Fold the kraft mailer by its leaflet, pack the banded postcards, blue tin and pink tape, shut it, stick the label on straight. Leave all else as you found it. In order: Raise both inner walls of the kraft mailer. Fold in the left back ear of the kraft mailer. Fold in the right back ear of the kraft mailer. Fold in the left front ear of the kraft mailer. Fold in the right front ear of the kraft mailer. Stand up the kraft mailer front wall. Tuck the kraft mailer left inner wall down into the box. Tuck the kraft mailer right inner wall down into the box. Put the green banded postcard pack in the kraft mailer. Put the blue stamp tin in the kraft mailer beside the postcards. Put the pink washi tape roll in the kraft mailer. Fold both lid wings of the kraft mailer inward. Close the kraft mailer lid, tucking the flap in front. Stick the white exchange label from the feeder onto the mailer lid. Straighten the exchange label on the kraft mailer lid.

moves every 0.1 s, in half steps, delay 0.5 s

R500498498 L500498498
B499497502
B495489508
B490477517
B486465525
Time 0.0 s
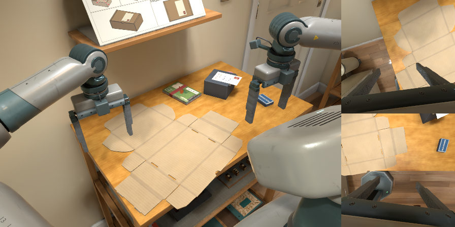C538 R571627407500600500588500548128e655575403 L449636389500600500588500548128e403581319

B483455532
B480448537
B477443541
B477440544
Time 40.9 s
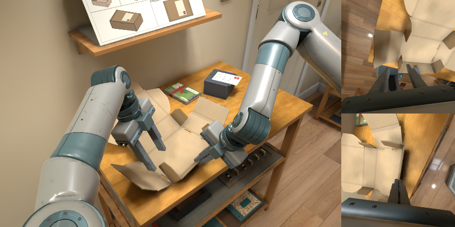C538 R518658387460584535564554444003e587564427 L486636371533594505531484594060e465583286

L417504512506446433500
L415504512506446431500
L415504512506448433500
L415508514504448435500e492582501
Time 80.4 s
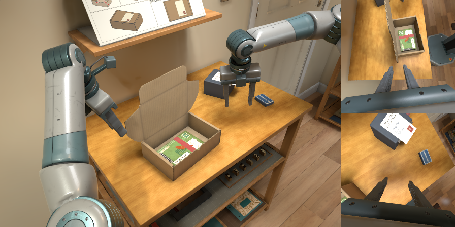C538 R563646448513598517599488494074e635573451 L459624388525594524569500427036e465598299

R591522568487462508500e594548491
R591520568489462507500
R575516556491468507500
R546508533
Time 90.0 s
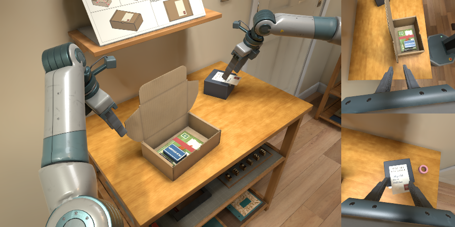C538 R562640496471591528572502569074e664588455 L459624389525594524569501427036e465597299

R497556559
R467568532506502501500
R463554510
hold
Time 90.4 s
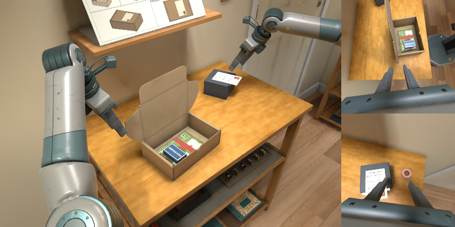C538 R573642517466588534573502569074e671592454 L459624389525594524569501427036e465597299

hold
hold
hold
R490522503
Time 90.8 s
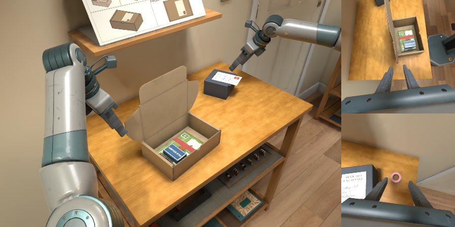C538 R574652529464585538573501569074e669597456 L459624389524594524569501427036e465597299

R483546510
R483554512
R487542510
R495522505
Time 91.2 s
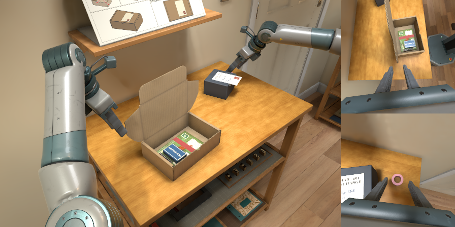C538 R572655530464585539573500568074e668598456 L459624389525594524568501427036e465597299

hold
R500500498500500500460
R500500498500500500460
R500500498500500500460
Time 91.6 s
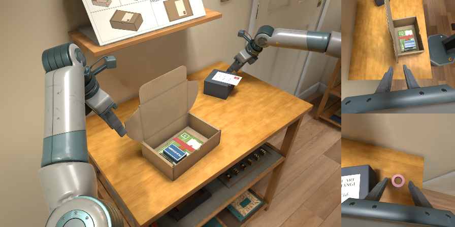C538 R570662531464585539573500568074e665600457 L459624389525594524569500427036e465597299

R500500500500500500490
R500500500500500500490
R500500498500500500490
hold
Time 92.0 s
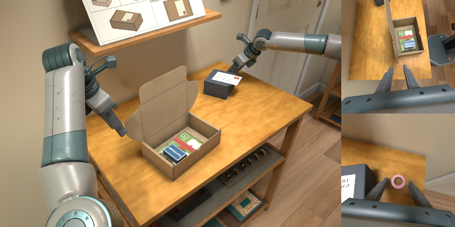C538 R569664532464585539573500568064e664601457 L459624388525594524569501427036e465597299

hold
hold
hold
R501466490498500500500
R502432480496500502500
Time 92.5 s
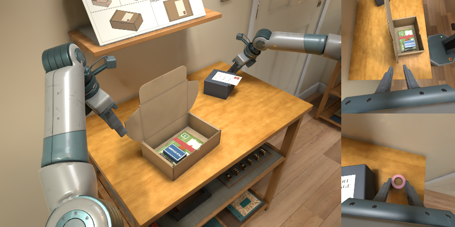C538 R569664532464585539573500568047e663601457 L459624388525594524569500427036e465597299

R495396460495500505500e509460493
R489388439493502505500
R481398420493502505500
R472416403494502503500
R465440389496502502500
R460456378
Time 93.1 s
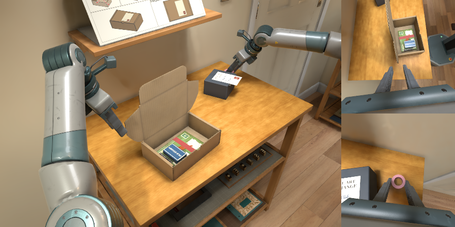C538 R569658531463585538573502568047e664600457 L459624389525594524568500427036e465597299

R455472370498500500500e486474498
R450482365e476472499
R448492365500498498500e466472500
R448498367e458474501
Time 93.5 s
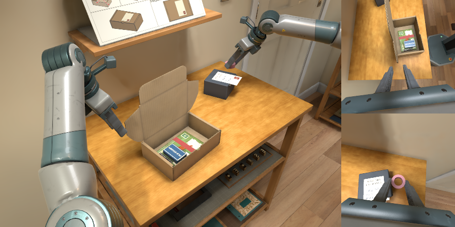C538 R565641517461585535574506567047e668593455 L459624388525594524569500427036e465597299

R447502371500498498500e448474502
R447504375502498498500e440476503
R445506376e428472500
R443508374502498498500e417472500
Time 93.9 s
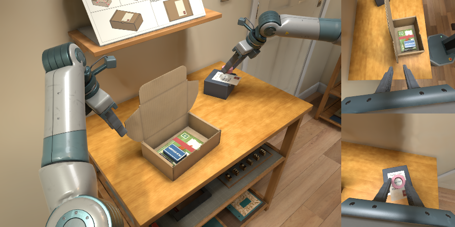C538 R557637494461585535574506567047e667588454 L459624389525594524569500427036e465597299

R437506372502498498500e403468495
R432506369502498498500e392464490
R430508369502498498500e381464484
R428506369502498498500e372466477
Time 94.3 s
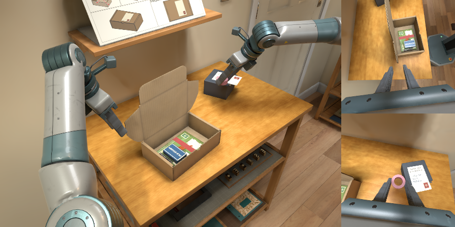C538 R548637472462585536574505567047e660583454 L459624389525594524568500427036e465597299

R425508374502498500500e368472469
R421508376502498500500e362474460
R420514383502498500500
R425520394
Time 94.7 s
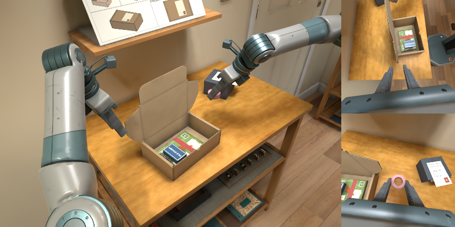C538 R537639450463585537574503568047e644578454 L459624388525594524569500427036e465597299

R442542420502500500500
R462562448
R483580474
R495584489
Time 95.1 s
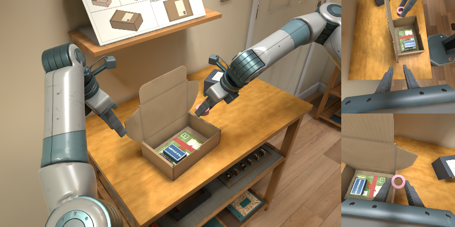C538 R523641428463585538573501568047e622571448 L459624388525594524569500427036e465597299

R502566496
R502542500
Re496510502
R502504500
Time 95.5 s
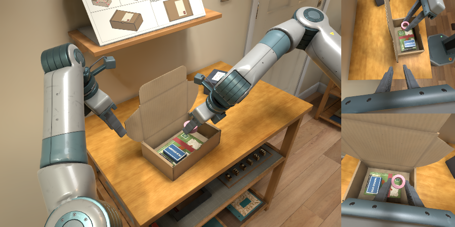C538 R513649415464585539573499568047e602572442 L459624388525594524569500427036e465597299

hold
hold
R502504500500500500517
hold
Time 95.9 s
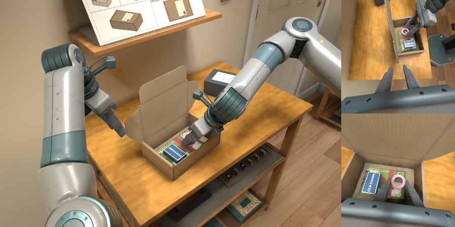C538 R513660414463585539573500568047e598579442 L459624388525594524569500427036e465597299

hold
hold
R502496500
R502456500500500498500
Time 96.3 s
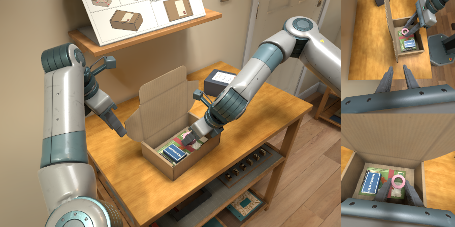C538 R513660414463584539573500568047e598579442 L459624388525594524569501427036e465597299

R502410502498500498500
R507386509492506503500
R518400516483514508500
R530432531469526514500e573490526
R537456542460536517500
